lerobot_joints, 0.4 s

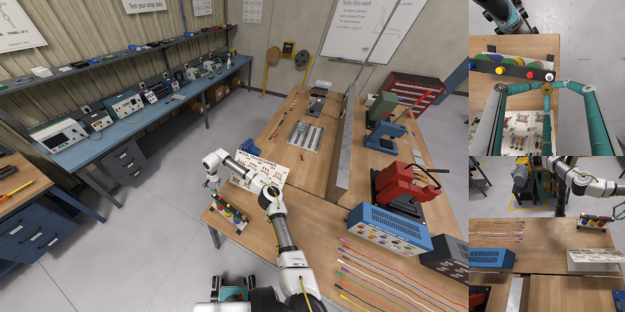R joints 86 1 -82 50 -98 94 -160, 615 115 204, -1 0 -100, 88 48 -1, 22, tips 0 -18 198, 14 9 198, -15 9 199. Torso joints 491. Base. Camera 59 -3 1137, 68 -1 -73, -2 -100 0
{"j1.pos": 86.0, "j2.pos": 0.6, "j3.pos": -81.6, "j4.pos": 50.1, "j5.pos": -98.5, "j6.pos": 94.1, "j7.pos": -159.8, "grip.pos": 12, "thumb_x.pos": 0.0, "thumb_y.pos": -17.6, "thumb_z.pos": 198.1, "index_x.pos": 14.4, "index_y.pos": 8.7, "index_z.pos": 198.4, "middle_x.pos": -15.1, "middle_y.pos": 8.9, "middle_z.pos": 198.7, "t1.pos": 491.5, "forward.pos": 0.0, "left.pos": 0.0, "turn_left.pos": 0.0}

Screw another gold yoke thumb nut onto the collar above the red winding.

{"j1.pos": 86.2, "j2.pos": -0.8, "j3.pos": -81.8, "j4.pos": 48.1, "j5.pos": -98.9, "j6.pos": 93.3, "j7.pos": -161.6, "grip.pos": 4, "thumb_x.pos": 0.0, "thumb_y.pos": -9.9, "thumb_z.pos": 196.1, "index_x.pos": 2.6, "index_y.pos": 3.6, "index_z.pos": 194.4, "middle_x.pos": -1.3, "middle_y.pos": 0.9, "middle_z.pos": 193.1, "t1.pos": 491.5, "forward.pos": 0.0, "left.pos": 0.0, "turn_left.pos": 0.0}
